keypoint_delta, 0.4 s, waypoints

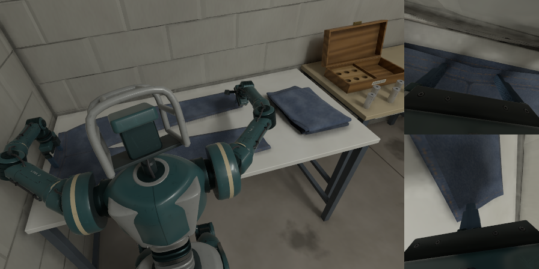R 145 842 1193, -15 80 58, -19 -60 78, 0. L -772 856 828, 0 100 0, -24 0 97, 110. Base. Camera 1673, -5 67 74, 100 7 0

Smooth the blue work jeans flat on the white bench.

R500500500 L500500500499501504501500496 B500500500
